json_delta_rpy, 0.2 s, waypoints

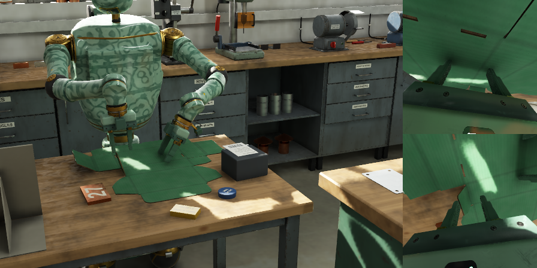R 625 -108 86, 1 5 -100, 1 100 5, 46. L 575 53 18, 0 -52 -85, 100 -1 0, 80. Base. Camera 2154 -379 644, -89 33 -32, 35 94 -2

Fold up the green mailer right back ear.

{"right": {"position": {"x": 0.2, "y": 32.4, "z": -14.5}, "rotation": {"roll": 1.0, "pitch": 0.3, "yaw": 0.1}, "grip": 0.41}, "left": {"position": {"x": -0.8, "y": -1.0, "z": -10.4}, "rotation": {"roll": 0.3, "pitch": 0.0, "yaw": -0.1}}, "base": {"forward": 0.0, "left": -0.1, "turn_left": 0.0}}
